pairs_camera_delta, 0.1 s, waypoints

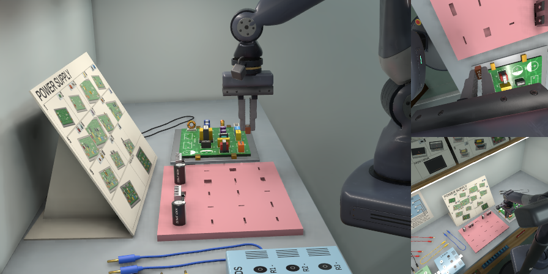R 96 -27 1315, 3 96 28, -100 3 0, 11. Camera 453, -3 -96 -29

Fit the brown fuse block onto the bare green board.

position x=-8 y=-4 z=+78 rotation rx=+0.1 ry=-1.4 rz=-0.6 grip=-10
